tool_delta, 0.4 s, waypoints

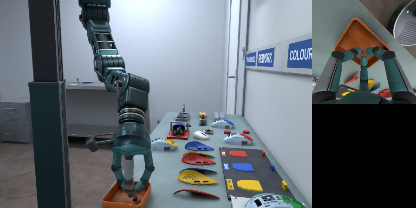R -57 292 576, 0 100 0, 3 0 100, 13, tips 0 -15 153, 12 7 152, -13 7 152. Base. Camera 325, 0 15 99, 100 0 0

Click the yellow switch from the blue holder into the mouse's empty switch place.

R483537467500501498501t500500499i500500500m500501500 B500500500
